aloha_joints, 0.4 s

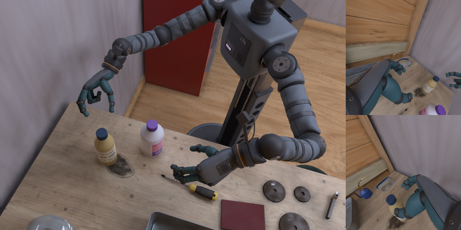R joints 64 11 -34 70 -138 58 -114, 659 16 1122, 21 78 -59, 96 -27 0, 64, tips 15 7 124, 24 86 126, 6 86 125, -10 40 66, -21 39 60. L joints 51 70 -15 93 88 -68 52, 520 323 1209, 32 -70 -64, -92 -40 -2, 64, tips 15 -8 124, 24 -86 125, 6 -86 125, -10 -40 66, -22 -39 59. Torso joints 775. Camera 753 588 1932, -31 -46 -83, -88 47 6
[0.888, 1.225, -0.256, 1.615, 1.533, -1.183, 0.903, 0.66, 0.015, -0.008, 0.124, 0.024, -0.086, 0.125, 0.006, -0.086, 0.125, -0.010, -0.040, 0.066, -0.022, -0.039, 0.059, 1.111, 0.198, -0.597, 1.221, -2.408, 1.007, -1.987, 0.67, 0.015, 0.007, 0.124, 0.024, 0.086, 0.126, 0.006, 0.086, 0.125, -0.010, 0.040, 0.066, -0.021, 0.039, 0.060, 0.775]

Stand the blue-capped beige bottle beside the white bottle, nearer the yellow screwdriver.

[0.985, 1.189, -0.276, 1.507, 1.539, -1.257, 0.816, 0.66, 0.015, -0.008, 0.124, 0.024, -0.086, 0.125, 0.006, -0.086, 0.125, -0.010, -0.040, 0.066, -0.021, -0.039, 0.059, 1.126, 0.199, -0.621, 1.211, -2.406, 0.999, -1.968, 0.67, 0.015, 0.007, 0.124, 0.024, 0.087, 0.126, 0.007, 0.087, 0.125, -0.010, 0.040, 0.066, -0.021, 0.039, 0.060, 0.774]
